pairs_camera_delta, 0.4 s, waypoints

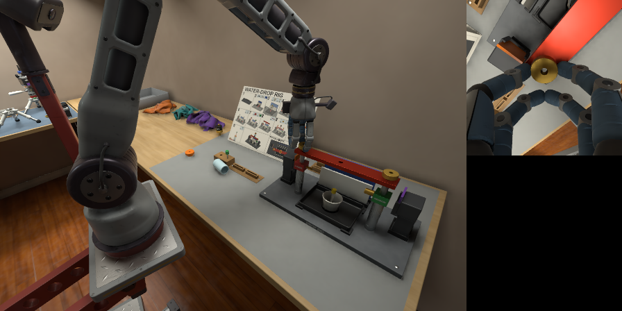R 201 -36 655, 7 85 51, -7 52 -85, 27, tips 17 -21 147, 18 22 147, -18 6 143, -18 -6 143. Base. Camera 1291, -6 -85 -52

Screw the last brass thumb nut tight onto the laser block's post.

position x=+0 y=-1 z=+0 rotation rx=+0.1 ry=+0.4 rz=+0.2 grip=+17 thumb thumb_x=+1 thumb_y=-11 thumb_z=+0 index index_x=+0 index_y=+11 index_z=+0 middle middle_x=+0 middle_y=+18 middle_z=+3 ring ring_x=+0 ring_y=-18 ring_z=+3 | base forward=+0 left=+0 turn_left=+0.0
